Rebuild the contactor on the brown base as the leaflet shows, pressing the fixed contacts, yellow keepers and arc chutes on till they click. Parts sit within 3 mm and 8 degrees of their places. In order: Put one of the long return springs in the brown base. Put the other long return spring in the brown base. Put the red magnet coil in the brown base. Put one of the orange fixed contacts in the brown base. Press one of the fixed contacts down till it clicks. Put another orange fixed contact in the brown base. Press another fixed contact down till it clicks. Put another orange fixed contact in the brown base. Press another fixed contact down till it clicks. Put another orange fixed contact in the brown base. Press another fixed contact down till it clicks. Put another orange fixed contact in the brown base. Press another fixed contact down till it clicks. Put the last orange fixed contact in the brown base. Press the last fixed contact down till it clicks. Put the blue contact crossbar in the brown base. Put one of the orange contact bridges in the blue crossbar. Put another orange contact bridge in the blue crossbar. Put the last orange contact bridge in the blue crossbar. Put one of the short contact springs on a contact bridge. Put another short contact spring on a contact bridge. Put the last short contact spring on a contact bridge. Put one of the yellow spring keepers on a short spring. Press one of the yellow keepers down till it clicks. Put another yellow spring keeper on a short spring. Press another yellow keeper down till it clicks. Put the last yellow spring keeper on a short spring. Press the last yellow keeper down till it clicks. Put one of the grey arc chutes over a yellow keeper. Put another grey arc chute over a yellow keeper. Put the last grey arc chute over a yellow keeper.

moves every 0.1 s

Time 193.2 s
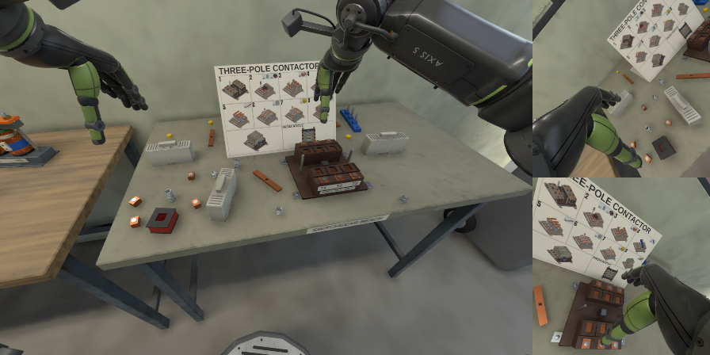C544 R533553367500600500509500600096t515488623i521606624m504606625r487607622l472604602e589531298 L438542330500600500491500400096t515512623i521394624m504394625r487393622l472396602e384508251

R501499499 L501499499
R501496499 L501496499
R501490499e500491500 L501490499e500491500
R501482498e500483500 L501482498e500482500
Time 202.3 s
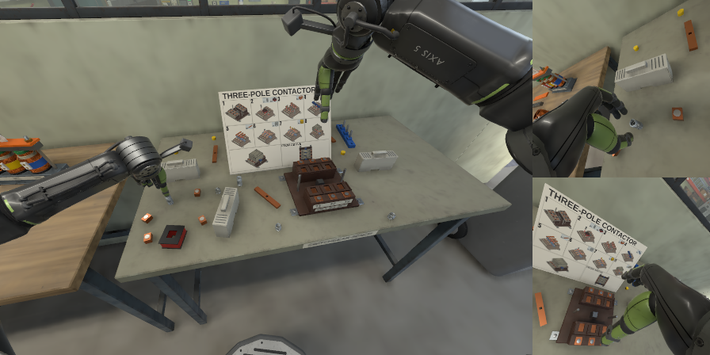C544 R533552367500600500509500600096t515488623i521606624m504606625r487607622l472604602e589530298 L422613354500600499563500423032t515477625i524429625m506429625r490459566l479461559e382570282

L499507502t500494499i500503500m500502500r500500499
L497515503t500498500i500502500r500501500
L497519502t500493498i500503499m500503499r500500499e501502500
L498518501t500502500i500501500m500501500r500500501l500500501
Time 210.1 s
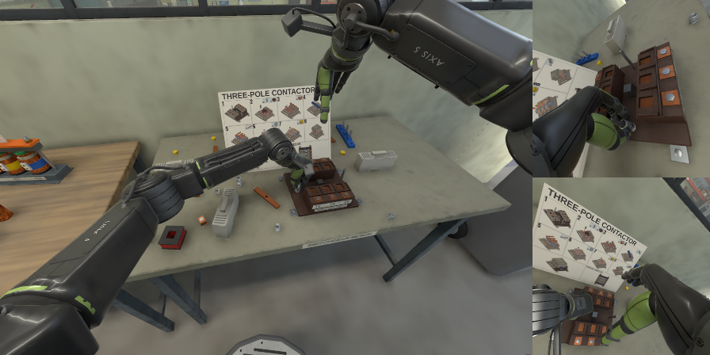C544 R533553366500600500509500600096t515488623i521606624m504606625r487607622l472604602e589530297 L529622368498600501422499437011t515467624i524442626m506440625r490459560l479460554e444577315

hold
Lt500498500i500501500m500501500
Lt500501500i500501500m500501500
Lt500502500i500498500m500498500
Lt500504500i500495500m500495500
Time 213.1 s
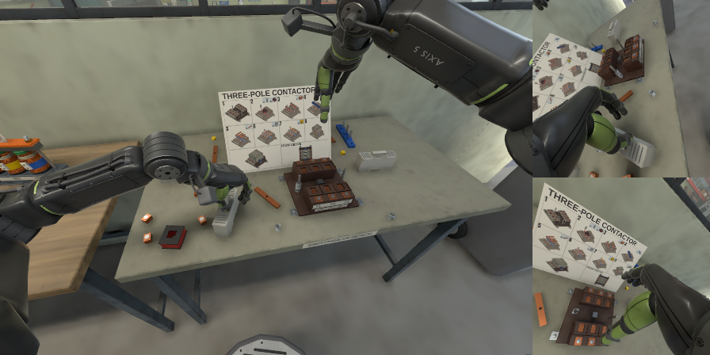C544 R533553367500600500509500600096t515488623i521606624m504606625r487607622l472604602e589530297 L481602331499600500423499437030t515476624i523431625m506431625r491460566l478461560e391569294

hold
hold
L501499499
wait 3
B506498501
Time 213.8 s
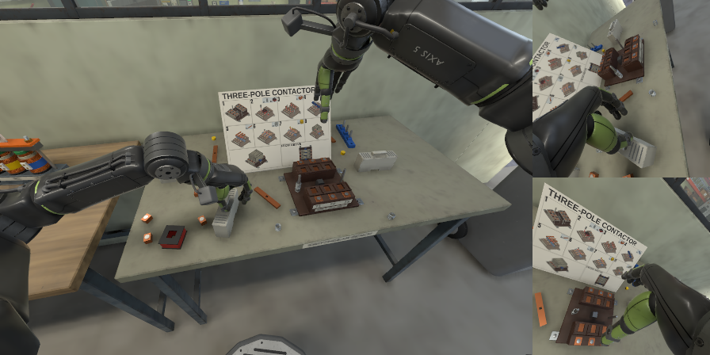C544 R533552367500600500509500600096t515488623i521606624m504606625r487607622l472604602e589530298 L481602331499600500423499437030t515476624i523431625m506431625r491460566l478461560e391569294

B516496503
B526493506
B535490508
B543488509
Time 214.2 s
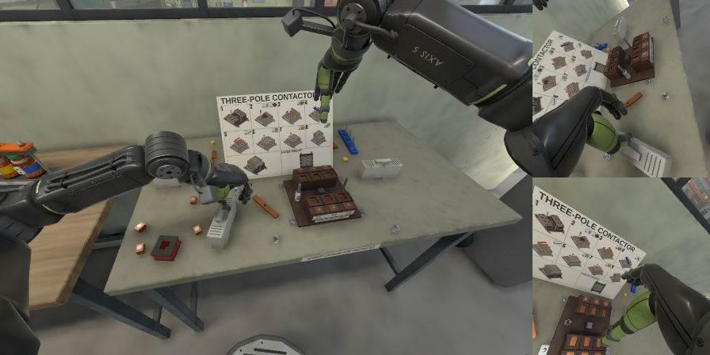C544 R534552367500600500509500600096t515488623i521606624m504606625r487607622l472604602e589531296 L481602331499600500423500437030t515476624i523431625m506431625r491460566l478461560e391570293

B548487510
B550487511
L500498498 B550487511
B547488510
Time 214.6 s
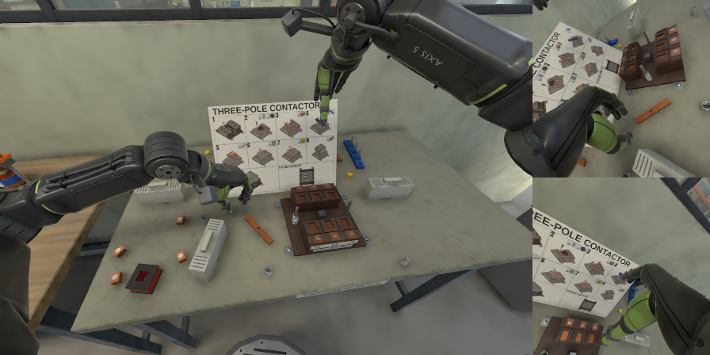C544 R533553367500600500509500600096t515488623i521606624m504606625r487607622l472604602e588531294 L481602331499600500423499437030t515476624i523431625m506431625r491460566l478461560e390569291

B542489509
B535491508
B526493506
B515496503
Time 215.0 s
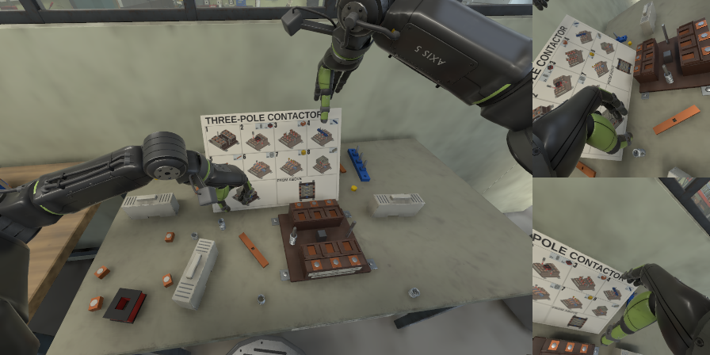C544 R533553366500600500509500600096t515488623i521606624m504606625r487607622l472604602e588530295 L481602330499600500423499437030t515476624i523431625m506431625r491460566l478461560e390569291

hold
hold
hold
hold
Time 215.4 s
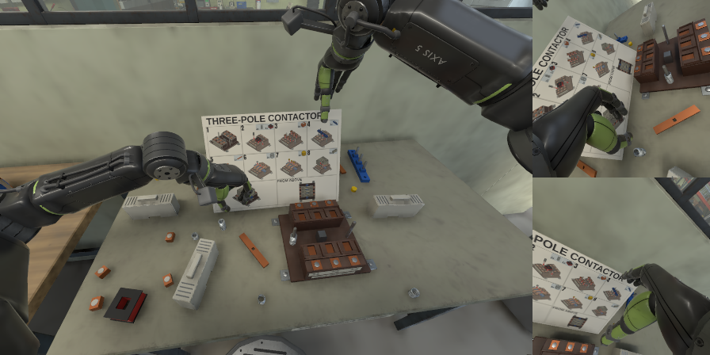C544 R533552366500600500509500600096t515488623i521606624m504606625r487607622l472604602e590530298 L481601331499600500423500437030t515476624i523431625m506431625r491460566l478461560e391569295

hold
hold
hold
hold
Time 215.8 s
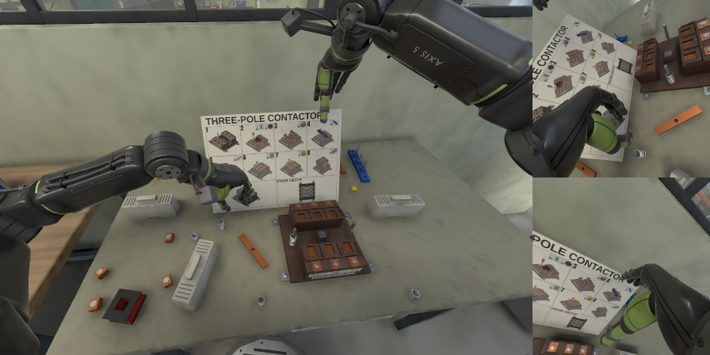C544 R533553367500600500509500600096t515488623i521606624m504606625r487607622l472604602e589530297 L481602330499600500423499437030t515476624i523431625m506431625r491460566l478461560e391569294

hold
hold
L492506500500501500500t500501500i500499500m500499500
L482514501500503500500
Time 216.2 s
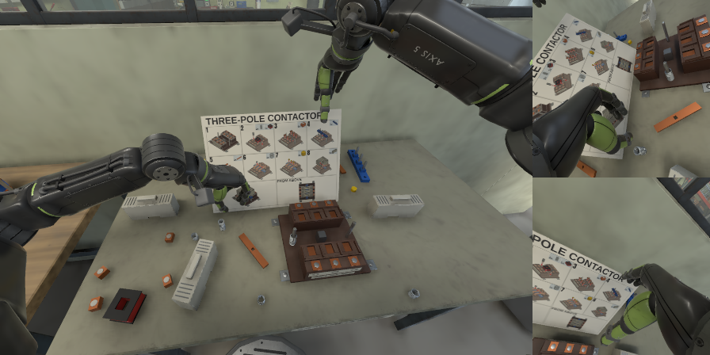C544 R533552367500600500509500600096t515488623i521606624m504606625r487607622l472604602e589530297 L478604331499600500422499438031t515476624i523430625m506430625r491460566l478461560e390570292

L475519501500504500500
L473521501500505499500
L479519500500504499500
L488514500500502500500
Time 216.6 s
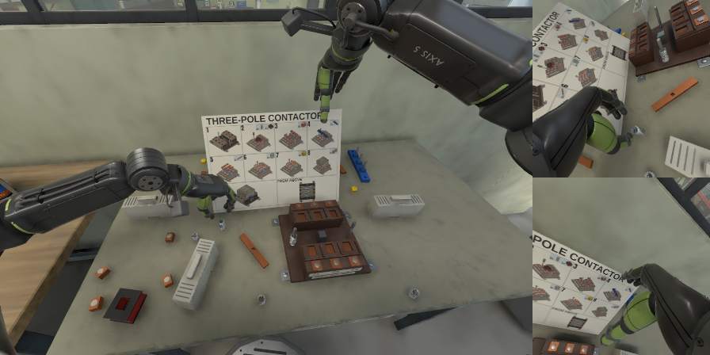C544 R533552367500600500509500600096t515488623i521606624m504606625r487607622l472604602e589530298 L469612332500600500418500443032t515477624i523430625m506430625r491460566l478461560e383571283

L496506500
hold
L501499499
hold
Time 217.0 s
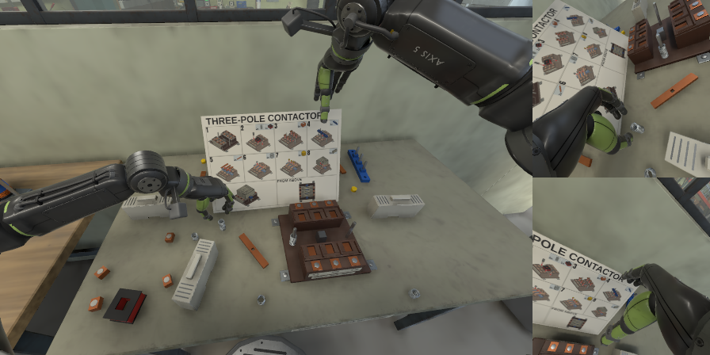C544 R533553367500600500509500600096t515488623i521606624m504606625r487607622l472604602e589530298 L468614332500600500418500443032t515477624i523430625m506430625r491460566l478461560e382571282

L501500498t500499500i500499500
L501508499t501495499i500501500m500502499r500499499l501500499
L501516500t500498500i500502500m500502500l501500500
L501520500t500497500i500501500m500502500l500500499
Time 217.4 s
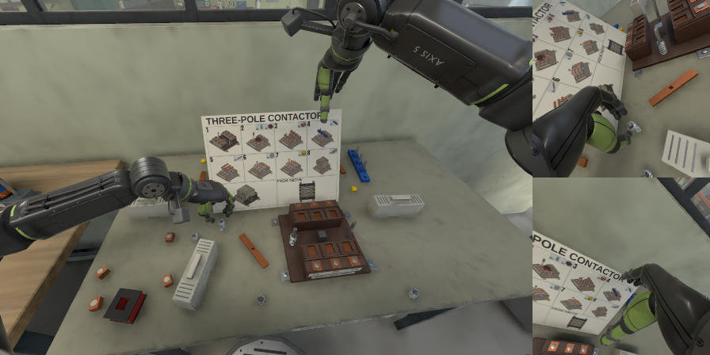C544 R533552367500600500509500600096t515488623i521606624m504606625r487607622l472604602e589530298 L468619332500600500418500443028t515474624i523431625m506432625r491459566l479461559e382572281

L501518499t500495499i500502500m500502500r499500497l500500497
L500514498t500501500i500501500m500500501r499500501l500500501
L501509499m500499500l500500501
L501504499r500500502
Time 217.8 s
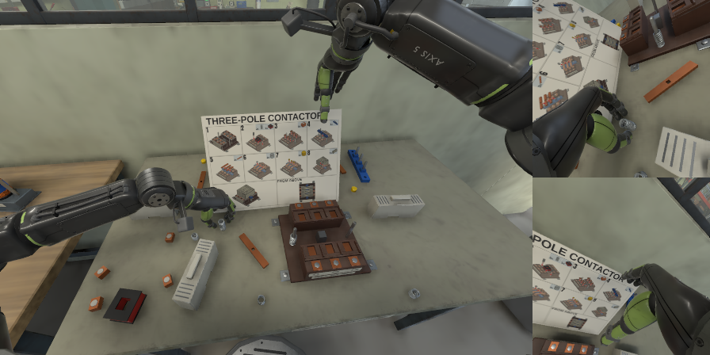C544 R533552367500600500509500600096t515488623i521606624m504606625r487607622l472604602e589530298 L468625332500600500418500443027t515474624i523432625m506432625r490460566l479461559e382575281

hold
L500499499
hold
Lt500496500i500503500m500505500
hold
Lt500496500i500504500m500505500
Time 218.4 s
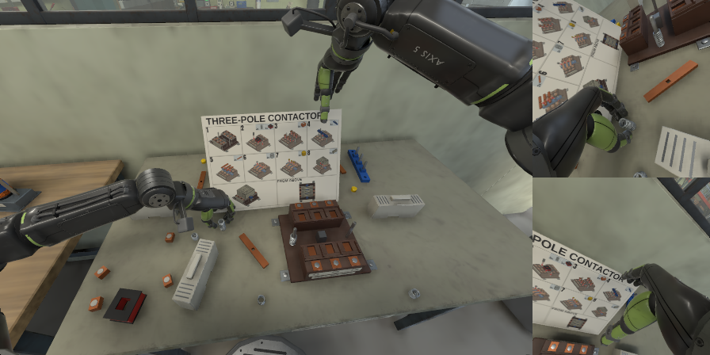C544 R533552367500600500509500600096t515488623i521606624m504606625r487607622l472604602e589530298 L468625332500600500418500443022t515472624i523434625m506435625r490460566l478461559e382575281

Lt500496500i500504500m500505500
Lm500505500
Lt500497500i500504500m500505500
Lt500497500i500504500m500505500
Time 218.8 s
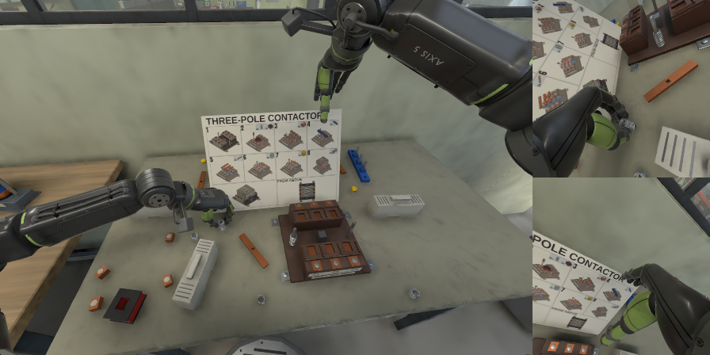C544 R533552367500600500509500600096t515488623i521606624m504606625r487607622l472604602e589530298 L468625332500600500418500443013t515468624i523438625m506441625r490460566l478461559e382575281

Lt500501500i500504500m500501500
Lt500497499i500500499m500501499
Lt501493498i500501499m500502498r500500497l501500498
Li500500499m500502499
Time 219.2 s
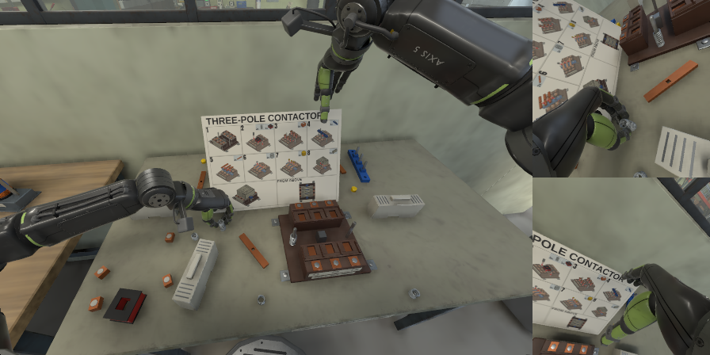C544 R533552367500600500509500600096t515488623i521606624m504606625r487607622l472604602e589530298 L468625332500600500418500443012t515467624i524439625m506442625r490460565l479461559e382575281

Lt500495499i500502500r500500497l501500497
Lr500500497
Lm500503499r500500497l500500498
Lt500495499i499503499l500499498
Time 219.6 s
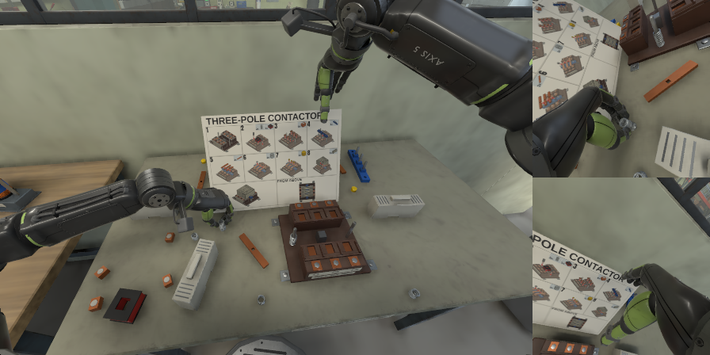C544 R533552367500600500509500600096t515488623i521606624m504606625r487607622l472604602e589530298 L468625332500600500418500443011t515467624i524439625m506442625r490460561l479461556e382575281

L502497499r500499498
L509489498i499503499l500499498
L519480497r500499498
L534476496t501494498
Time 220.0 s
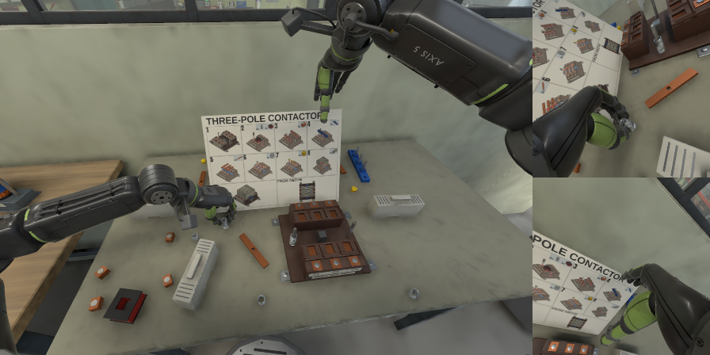C544 R533552367500600500509500600096t515488623i521606624m504606625r487607622l472604602e589530298 L472620331500600500418500443011t515467624i524440625m506442625r490459559l478459553e384575284

L548475495e532503537
L554474494
L554474494
L553477494
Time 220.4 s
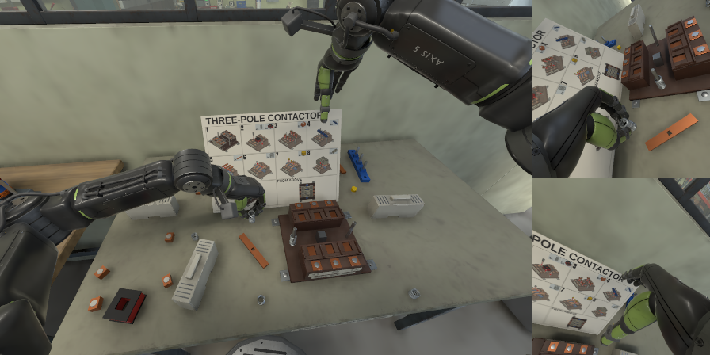C544 R533552367500600500509500600096t515488623i521606624m504606625r487607622l472604602e589530297 L494610329500600500418500443011t516467624i524440625m506442625r490459559l478459553e400576300

L554479493
L555481494
L556484494
L556488493
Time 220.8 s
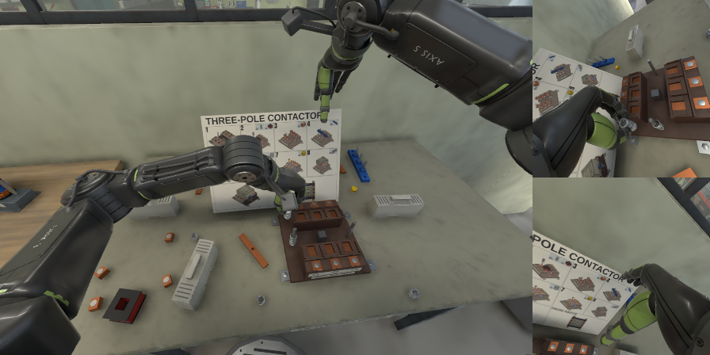C544 R533552367500600500509500600096t515488623i521606624m504606625r487607622l472604602e589530297 L518602327499600500418499443011t516467624i524440625m506442625r490459559l478459553e424574313

L557491493e556489514
L557493494501500500500e556489509
L556495494
L553496494
